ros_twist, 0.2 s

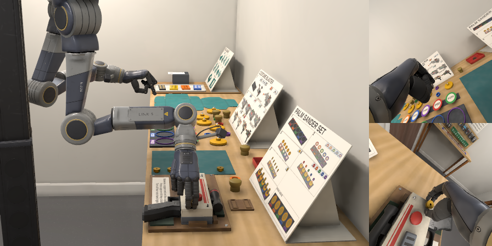R 343 -416 62, 0 0 -100, -28 -96 0, 22, tips 14 28 125, 24 65 126, 6 65 126, -10 42 57, -22 41 52. L 412 273 219, 62 -16 -77, -74 20 -64, 0, tips 21 -44 80, 17 -48 125, 6 -44 74, -10 -40 66, -22 -39 59. Base. Camera -35 -1525 614, 30 92 -27, 95 -30 1

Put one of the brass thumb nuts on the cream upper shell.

right_twist: {linear: {x: -0.003, y: 0.004, z: 0.003}, angular: {x: 0.02, y: -0.03, z: 1.78}}
right_gripper: {position: 0.031}
right_thumb: {thumb_x: 0.000, thumb_y: -0.017, thumb_z: 0.000}
right_index: {index_x: -0.001, index_y: 0.019, index_z: -0.001}
right_middle: {middle_x: 0.000, middle_y: 0.028, middle_z: 0.002}
right_ring: {ring_x: 0.000, ring_y: -0.001, ring_z: 0.012}
right_little: {little_x: -0.002, little_y: -0.001, little_z: 0.008}
left_twist: {linear: {x: -0.006, y: 0.004, z: 0.001}, angular: {x: 0.00, y: 0.00, z: 0.00}}
left_gripper: {position: 0.000}
left_thumb: {thumb_x: 0.000, thumb_y: 0.000, thumb_z: 0.000}
left_index: {index_x: 0.000, index_y: 0.000, index_z: 0.000}
left_middle: {middle_x: 0.000, middle_y: 0.000, middle_z: 0.000}
left_ring: {ring_x: 0.000, ring_y: 0.000, ring_z: 0.000}
left_little: {little_x: 0.000, little_y: 0.000, little_z: 0.000}
cmd_vel: {linear: {x: 0.000, y: 0.000}, angular: {z: 0.00}}
